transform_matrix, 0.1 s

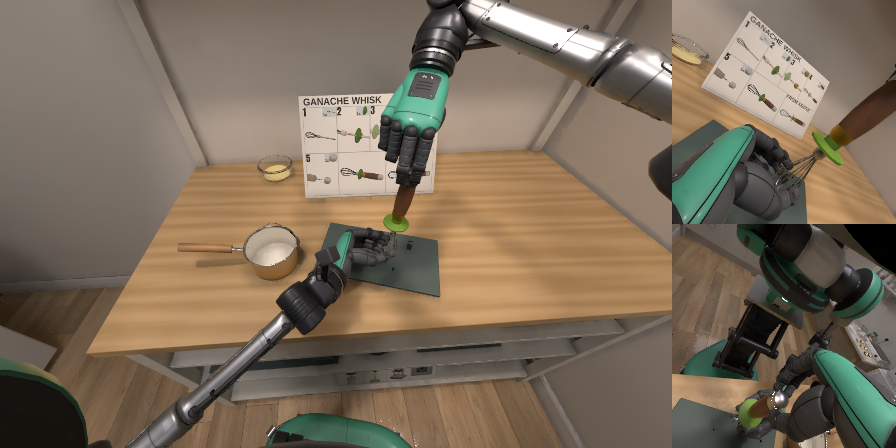R 460 -53 296, -3 3 -100, -96 28 4, 21, tips 15 27 125, 24 63 126, 6 63 125, -10 40 66, -21 39 60. L 454 -37 119, 39 -89 -25, -92 -40 1, 21, tips 15 -27 124, 21 -61 126, 4 -63 126, -12 -58 121, -28 -59 109. Base. Head 9 41. Camera 119 13 521, 69 11 -72, 15 -99 -1
right matrix: -0.281 -0.959 -0.035 0.460 -0.960 0.280 0.026 -0.053 -0.015 0.040 -0.999 0.296; gripper: 0.021; thumb: 0.015 0.027 0.125; index: 0.024 0.063 0.126; middle: 0.006 0.063 0.125; ring: -0.010 0.040 0.066; little: -0.021 0.039 0.060
left matrix: 0.108 -0.916 0.388 0.454 -0.231 -0.402 -0.886 -0.037 0.967 0.006 -0.255 0.119; gripper: 0.021; thumb: 0.015 -0.027 0.124; index: 0.021 -0.061 0.126; middle: 0.004 -0.063 0.126; ring: -0.012 -0.058 0.121; little: -0.028 -0.059 0.109
base: 0.000 0.000 0.000
head: 0.151 0.720

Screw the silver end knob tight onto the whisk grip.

right matrix: -0.281 -0.959 -0.035 0.460 -0.959 0.281 0.025 -0.053 -0.015 0.041 -0.999 0.296; gripper: 0.005; thumb: 0.015 0.026 0.125; index: 0.024 0.062 0.125; middle: 0.006 0.058 0.125
left matrix: 0.107 -0.916 0.388 0.454 -0.230 -0.402 -0.886 -0.037 0.967 0.006 -0.254 0.119; gripper: 0.005; thumb: 0.016 -0.052 0.115; index: 0.020 -0.049 0.121; middle: 0.005 -0.048 0.117; ring: -0.013 -0.057 0.122
